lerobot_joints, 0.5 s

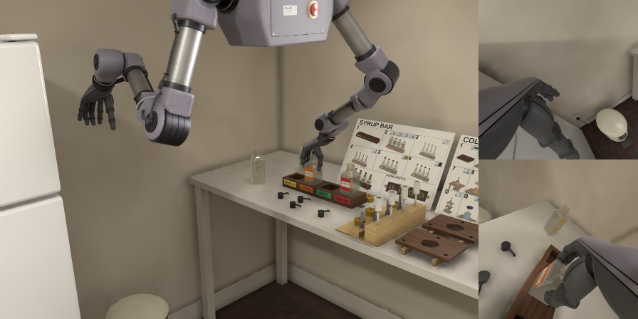R joints -31 28 87 33 -20 -5, 254 -454 110, 0 0 -100, 100 1 0, 50, tips 15 13 125, 23 78 125, 5 78 126, -13 77 122, -36 87 110. L joints -5 20 128 15 -84 13, 430 331 397, 0 0 -100, -100 0 0, 96, tips 15 12 123, 26 -105 124, 5 -106 125, -16 -106 122, -40 -102 103. Torso joints 733. Base. Camera -948 954 703, 73 -62 -29, -66 -75 -4
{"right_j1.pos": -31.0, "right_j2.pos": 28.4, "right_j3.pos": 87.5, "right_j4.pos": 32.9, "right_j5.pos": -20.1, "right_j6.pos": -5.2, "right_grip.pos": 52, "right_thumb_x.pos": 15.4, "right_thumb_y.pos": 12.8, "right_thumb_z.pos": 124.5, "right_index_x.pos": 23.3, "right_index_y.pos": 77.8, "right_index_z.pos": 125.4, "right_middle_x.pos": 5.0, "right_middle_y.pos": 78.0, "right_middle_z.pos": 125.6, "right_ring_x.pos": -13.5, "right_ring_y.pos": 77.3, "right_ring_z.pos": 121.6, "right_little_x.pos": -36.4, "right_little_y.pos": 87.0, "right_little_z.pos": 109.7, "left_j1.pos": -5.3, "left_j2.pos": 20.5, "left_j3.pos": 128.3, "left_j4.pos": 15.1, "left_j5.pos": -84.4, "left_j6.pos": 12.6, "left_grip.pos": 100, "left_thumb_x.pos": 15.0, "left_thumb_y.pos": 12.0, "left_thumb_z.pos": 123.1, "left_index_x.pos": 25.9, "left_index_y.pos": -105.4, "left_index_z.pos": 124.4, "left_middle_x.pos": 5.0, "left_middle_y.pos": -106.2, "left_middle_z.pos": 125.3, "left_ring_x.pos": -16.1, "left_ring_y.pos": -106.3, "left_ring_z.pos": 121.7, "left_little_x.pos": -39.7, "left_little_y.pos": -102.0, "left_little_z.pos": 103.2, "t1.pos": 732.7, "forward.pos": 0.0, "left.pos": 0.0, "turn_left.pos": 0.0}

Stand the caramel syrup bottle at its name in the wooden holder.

{"right_j1.pos": -31.1, "right_j2.pos": 28.6, "right_j3.pos": 87.5, "right_j4.pos": 33.0, "right_j5.pos": -20.0, "right_j6.pos": -5.1, "right_grip.pos": 71, "right_thumb_x.pos": 15.4, "right_thumb_y.pos": 3.2, "right_thumb_z.pos": 124.5, "right_index_x.pos": 24.5, "right_index_y.pos": 88.9, "right_index_z.pos": 125.6, "right_middle_x.pos": 5.0, "right_middle_y.pos": 88.6, "right_middle_z.pos": 125.8, "right_ring_x.pos": -14.7, "right_ring_y.pos": 87.8, "right_ring_z.pos": 121.7, "right_little_x.pos": -38.4, "right_little_y.pos": 95.5, "right_little_z.pos": 106.2, "left_j1.pos": -5.3, "left_j2.pos": 20.5, "left_j3.pos": 128.4, "left_j4.pos": 15.1, "left_j5.pos": -84.4, "left_j6.pos": 12.6, "left_grip.pos": 100, "left_thumb_x.pos": 15.0, "left_thumb_y.pos": 11.9, "left_thumb_z.pos": 123.1, "left_index_x.pos": 25.9, "left_index_y.pos": -105.4, "left_index_z.pos": 124.4, "left_middle_x.pos": 5.0, "left_middle_y.pos": -106.2, "left_middle_z.pos": 125.3, "left_ring_x.pos": -16.1, "left_ring_y.pos": -106.3, "left_ring_z.pos": 121.7, "left_little_x.pos": -39.7, "left_little_y.pos": -102.0, "left_little_z.pos": 103.2, "t1.pos": 732.5, "forward.pos": 0.0, "left.pos": -0.1, "turn_left.pos": 0.0}
